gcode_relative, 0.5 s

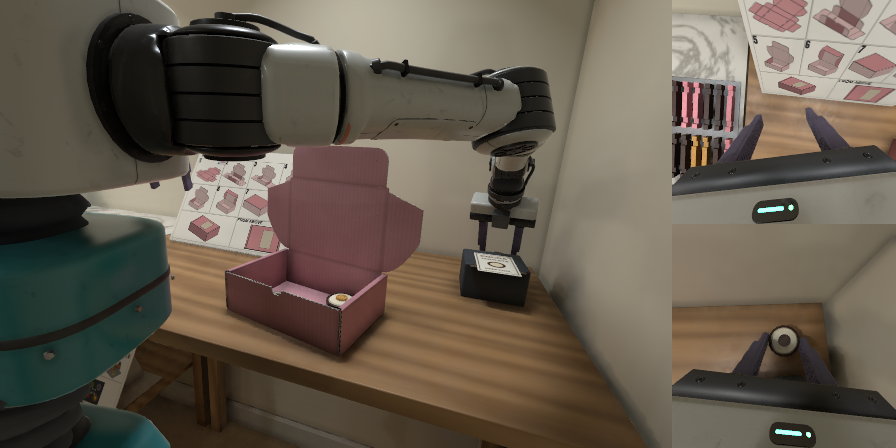R 586 -670 50, 44 -19 -88, -39 -92 0, 57. L 554 162 181, 27 1 -96, 2 -100 0, 80. Base. Camera -225 -369 301, 96 12 -24, 13 -99 4

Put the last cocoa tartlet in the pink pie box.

T1 G91 G1 X2.5 Y81.6 Z65.5 A0.0 B0.0 C0.0 S52.5
